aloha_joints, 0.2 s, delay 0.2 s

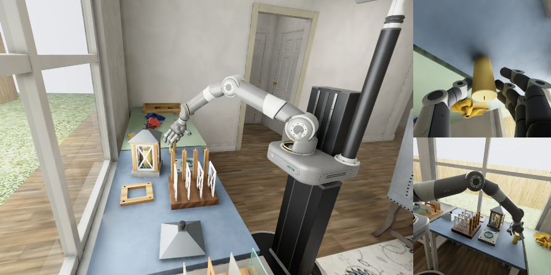R joints 56 64 -6 62 7 37 -116, 500 -700 89, 27 -30 -91, 80 60 4, 45, tips 0 -32 176, 30 47 178, 0 36 179, -30 46 178. Torso joints 796. Base. Camera 771 648 665, -34 -87 -36, -94 34 6
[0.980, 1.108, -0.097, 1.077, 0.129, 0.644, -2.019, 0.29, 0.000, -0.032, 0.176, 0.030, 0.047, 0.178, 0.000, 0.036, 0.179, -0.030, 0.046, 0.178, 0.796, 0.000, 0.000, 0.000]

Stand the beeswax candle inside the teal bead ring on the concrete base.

[0.977, 0.937, -0.070, 1.257, 0.113, 0.637, -2.057, 0.20, 0.000, -0.025, 0.175, 0.030, 0.047, 0.179, 0.000, 0.028, 0.178, -0.030, 0.046, 0.178, 0.796, 0.000, 0.000, 0.000]
